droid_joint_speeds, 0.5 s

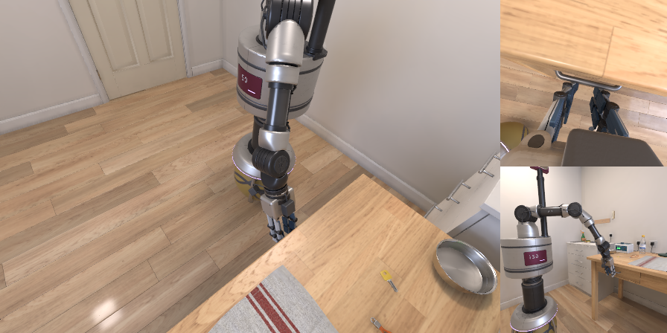R joints -46 81 68 51 22 -91, 414 503 33, -1 41 -91, 100 1 -1, 35. Torso joints 56. Camera 746 669 710, -46 -48 -74, -77 63 7

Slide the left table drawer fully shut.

[0.00, 0.00, 0.01, 0.02, 0.00, -0.03, 0.74, 0.000]
